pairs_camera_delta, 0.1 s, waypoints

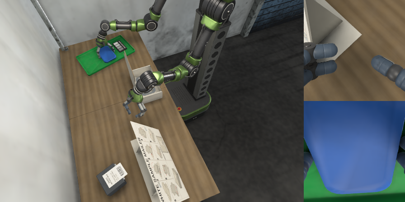R -383 -400 1540, 11 58 81, 81 -52 26, 113, tips 0 -65 147, 12 65 147, -12 65 148. L -104 84 1052, -12 94 31, -88 -24 41, 40, tips 0 29 130, 12 -28 131, -12 -28 131. Base. Camera 1114, -5 -52 -86

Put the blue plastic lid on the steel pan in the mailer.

R: position x=+0 y=+0 z=+0 rotation rx=-0.2 ry=-0.4 rz=-0.1 grip=-20 thumb thumb_x=+0 thumb_y=+9 thumb_z=+1 index index_x=+0 index_y=-8 index_z=+1 middle middle_x=+0 middle_y=-7 middle_z=+1 | L: position x=+0 y=+0 z=+0 rotation rx=+0.2 ry=+0.3 rz=-0.1 grip=-1 thumb thumb_x=+0 thumb_y=+0 thumb_z=+0 index index_x=+0 index_y=+0 index_z=+0 middle middle_x=+0 middle_y=+1 middle_z=+0 | base forward=+0 left=+0 turn_left=+0.0
